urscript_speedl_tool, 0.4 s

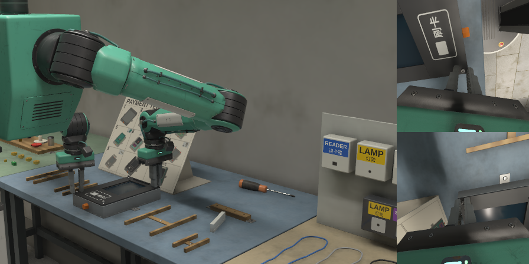R -139 581 1702, 1 100 0, -71 1 -71, 7. L -386 582 1650, -1 100 1, -90 0 -44, 17. Base. Camera 638, 0 23 97, 100 0 0

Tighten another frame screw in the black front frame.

speedl(in_tool([0.000, 0.001, 0.000, -0.02, 0.00, 2.24]), a=5) # right
rq_move(255) # right
speedl(in_tool([0.001, 0.000, 0.001, 0.00, 0.01, -2.25]), a=5) # left
rq_move(216) # left
set_base([0.000, 0.000, 0.000])
